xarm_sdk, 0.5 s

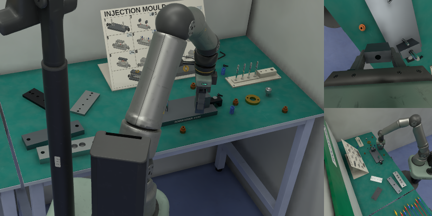R 519 -162 106, 0 0 -100, 99 10 0, 58. Base. Camera -941 -138 1173, 79 6 -61, 12 -99 7
arm.set_servo_cartesian([519.4, -161.6, 106.2, -179.9, 0.2, 95.9])
arm.set_gripper_position(448)
base.move(0.0, 0.0, 0.0)

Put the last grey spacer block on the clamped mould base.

arm.set_servo_cartesian([531.8, -52.9, 163.8, -179.9, 0.0, 115.1])
arm.set_gripper_position(366)
base.move(0.0, -0.1, 0.0)
